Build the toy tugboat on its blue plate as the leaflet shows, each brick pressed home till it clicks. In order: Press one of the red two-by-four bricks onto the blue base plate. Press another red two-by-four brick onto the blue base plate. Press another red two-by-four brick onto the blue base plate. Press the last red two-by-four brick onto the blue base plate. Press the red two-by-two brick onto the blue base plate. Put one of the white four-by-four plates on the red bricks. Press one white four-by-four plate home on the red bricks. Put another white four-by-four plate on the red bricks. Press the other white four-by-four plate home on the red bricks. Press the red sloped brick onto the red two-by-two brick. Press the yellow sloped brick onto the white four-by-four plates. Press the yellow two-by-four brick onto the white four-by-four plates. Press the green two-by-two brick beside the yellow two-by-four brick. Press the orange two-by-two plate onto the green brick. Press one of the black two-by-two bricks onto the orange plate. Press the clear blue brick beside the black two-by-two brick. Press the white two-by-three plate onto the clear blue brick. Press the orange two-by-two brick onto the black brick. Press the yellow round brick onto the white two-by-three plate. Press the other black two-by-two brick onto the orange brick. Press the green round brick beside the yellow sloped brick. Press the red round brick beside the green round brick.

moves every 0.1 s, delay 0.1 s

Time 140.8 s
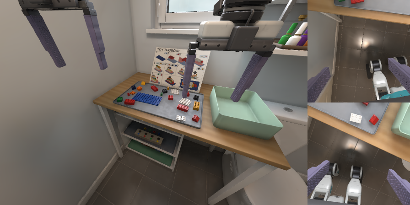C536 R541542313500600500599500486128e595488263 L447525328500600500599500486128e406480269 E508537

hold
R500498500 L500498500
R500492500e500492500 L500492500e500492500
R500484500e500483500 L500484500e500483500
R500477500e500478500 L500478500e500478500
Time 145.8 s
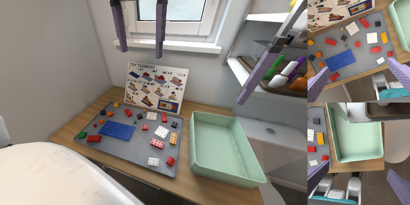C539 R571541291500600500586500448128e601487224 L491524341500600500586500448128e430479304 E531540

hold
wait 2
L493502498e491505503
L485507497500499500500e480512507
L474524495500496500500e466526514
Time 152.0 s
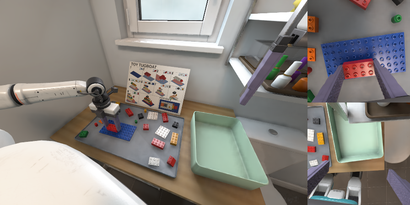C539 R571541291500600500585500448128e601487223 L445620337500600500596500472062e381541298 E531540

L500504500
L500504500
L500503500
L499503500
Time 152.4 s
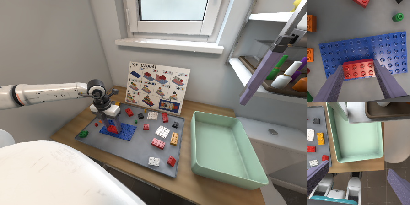C539 R571541291500600500585500448128e601487223 L445622337500600500596500472062e382540298 E531540

hold
hold
L499500500
L499498500
L500498500
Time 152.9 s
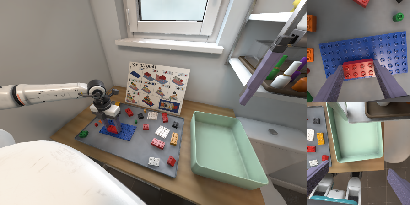C539 R571541291500600500585500448128e601487223 L444622337500600500596500472062e381541298 E531540

L501500500
L500503500
L500504500
hold
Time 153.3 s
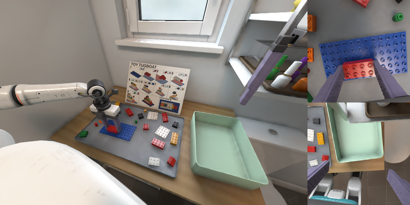C539 R571541291500600500585500448128e601487223 L444622337500600500596500472062e381540298 E531540

L500502500
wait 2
L500505500
L500508500
L500511500
L500514500499500500500
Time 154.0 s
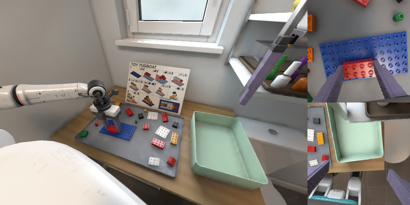C539 R571541291500600500585500448128e601487224 L444622337500600501596500472062e382540299 E531540

hold
hold
hold
L500506500
L500501500499500500510
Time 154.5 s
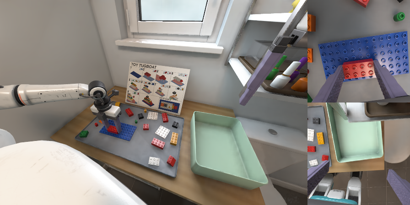C539 R571541291500600500585500448128e601487224 L444623338500600500596500472062e382540299 E531540

L500500500499500500509
hold
hold
hold
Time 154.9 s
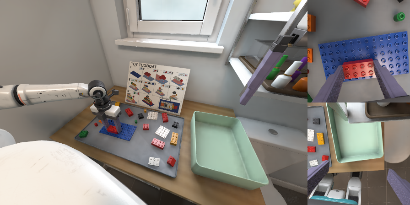C539 R571541291500600500585500448128e601487223 L444623337500600500596500472071e382540299 E531540

hold
hold
hold
L500489500
L503478499
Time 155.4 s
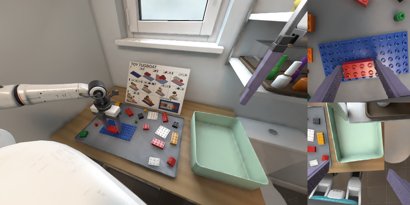C539 R571541291500600500585500448128e601487223 L444621337500600500596500472071e382540298 E531540

L517470495500501499500
L533470489500503500506
L547482485500504500500
L556496482500504500500
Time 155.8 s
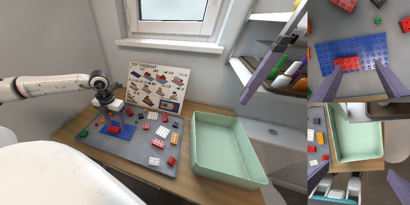C539 R571541291500600500585500448128e601487223 L454610334500600500595500469071e384538302 E531540

L560503481500504500500
L561505481500505500500e555479542
L561505480499505499500e559481536
L560504481499504499500e561488530
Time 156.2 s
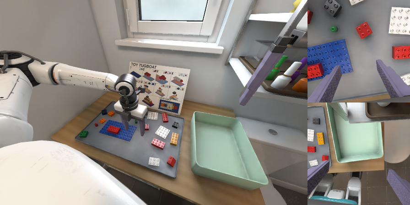C539 R571541291500600500585500448128e601487223 L484612324499600500593501462077e411527324 E531540

L556505482500504499500e561492522
L551506484500504498500
L536509489
L521510494500501499500
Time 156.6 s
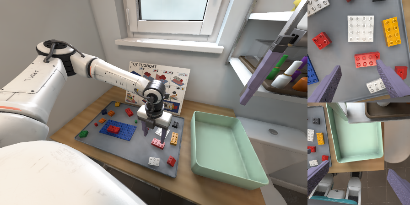C539 R571541291500600500585500448128e601487223 L504614318499600500591501458077e434525332 E531540

L509507498500501499500
hold
hold
hold
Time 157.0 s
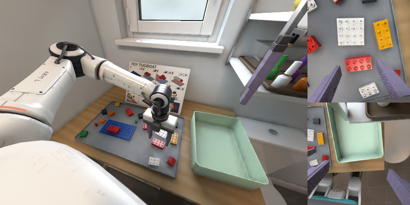C539 R571541291500600500585500448128e601487223 L507616317500600500590500457077e437526332 E531540

hold
L499507500
L499513500
L500516500
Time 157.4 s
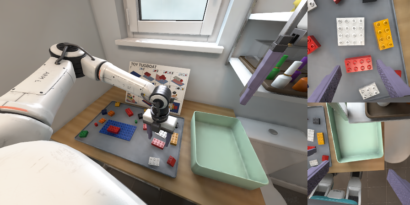C539 R571541291500600500585500448128e601487223 L507619317500600500590500457077e437527333 E531540

L500516500
L500513500
L500508500
hold
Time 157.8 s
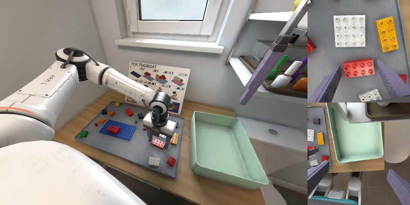C539 R571541291500600500585500448128e601487223 L507624317500600500590500457077e438530333 E531540

hold
L500500500500500500473
hold
hold
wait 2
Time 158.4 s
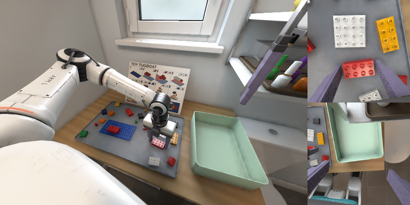C539 R571541291500600500585500448128e601487223 L507624317500600500590500457064e438530333 E531540

hold
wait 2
L494494503
L486488506
L471486513500498500500
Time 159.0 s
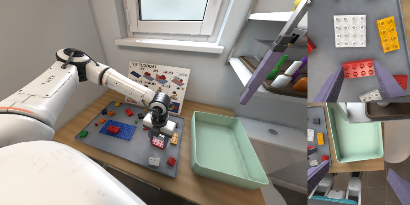C539 R571541291500600500585500448128e601487223 L505623318500600500590500457062e434529332 E531540

L458486520500496500500e451494487
L450488524500496500500e444497481
L448490524500496501500e445501477
L447492524500496501500
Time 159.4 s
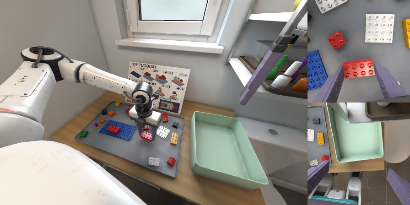C539 R571541291500600500585500448128e601487223 L489618325501600500592499461062e417528327 E531540

L447492525500495501500
L447492526500495501500
L448492525500496501500
L451496524501496501500
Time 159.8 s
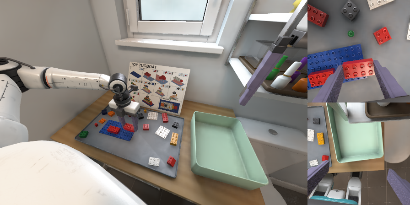C539 R571541291500600500585500448128e601487223 L463614337501600499595499468062e391534310 E531540

L457501521501496502500
L471506515
L485510508500499501500
L494508503
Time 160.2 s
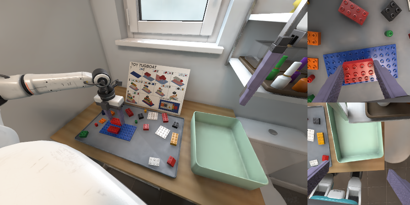C539 R571541291500600500585500448128e601487223 L448615345500600500596500472062e385538304 E531540

hold
hold
hold
L501505499
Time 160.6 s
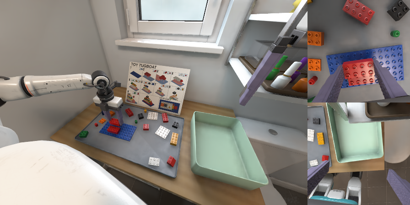C539 R571541291500600500585500448128e601487223 L447616345500600500596500472062e385538303 E531540

L501510499
L500512499
L499510500
L500507500
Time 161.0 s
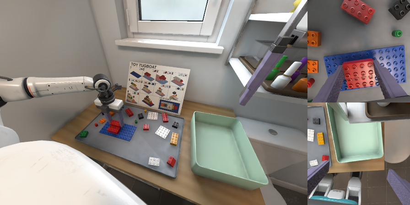C539 R571541291500600500585500448128e601487223 L447621345500600500596500472062e386538304 E531540

L500505499
L500504499
L500503500
L500502500
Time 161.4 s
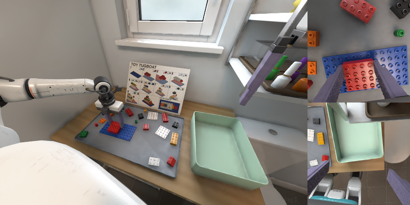C539 R571541291500600500585500448128e601487223 L447622345500600500596500472062e386538304 E531540

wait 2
L500505500
L500508500
L500511500
L500514500
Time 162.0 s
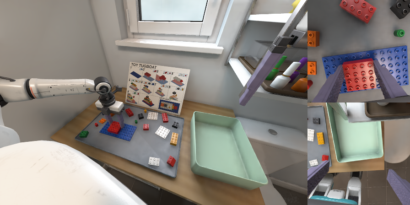C539 R571541291500600500585500448128e601487224 L447623345500600500596500472062e386538305 E531540

hold
hold
hold
L500506500
L500501500500500500510
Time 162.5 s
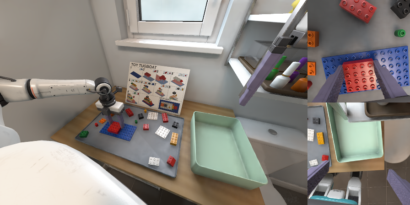C539 R571541291500600500585500448128e601487224 L447623345500600500596500472062e386538305 E531540

L500500500500500500509
hold
hold
hold
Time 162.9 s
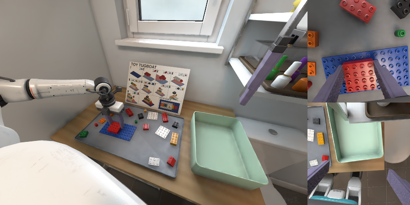C539 R571541291500600500585500448128e601487223 L447623345500600500596500472071e386538304 E531540

hold
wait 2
L501490501
L502480504500498500500
L503479508500487499500
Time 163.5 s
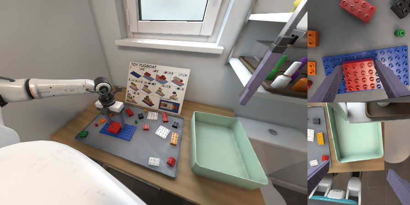C539 R571541291500600500585500448128e601487223 L447620345500600500596501472071e386538304 E531540

L505483512500476500506
L506489513499469500500
L506494514499465500500e510492510
L506497514500464500500e509492509
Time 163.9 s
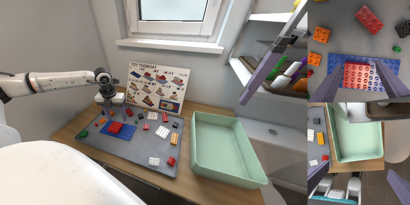C539 R571541291500600500585500448128e601487223 L449614350500600500600500510077e389536308 E531540

L506499514501464500500e510494510
L506500514500464500500e509495509
L506500514500464500500
L506500514500463500500
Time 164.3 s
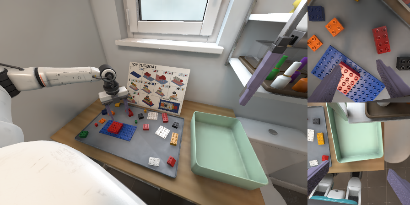C539 R571541291500600500585500448128e601487223 L452613356500600500580500560077e393533312 E531540

L507500514500463500500
L507500514501464500500
L506500514501464500500
L506500514500464500500e512495509
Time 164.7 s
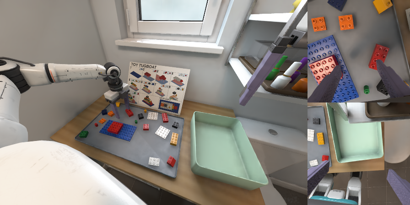C539 R571541291500600500585500448128e601487223 L455613362500600500536500593077e398532316 E531540

L506501514500464500500e511495508
L506501515501464500500e510496507
L506502514501464500500e512497508
L506504512500466500500
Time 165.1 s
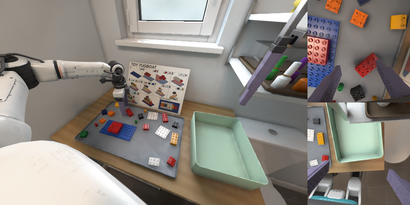C539 R571541291500600500585500448128e601488223 L457614369500600500482500598077e403530320 E531540

L505504511500469500500
L503505508501478500500
L502506505501488500500
L501504502500495500500
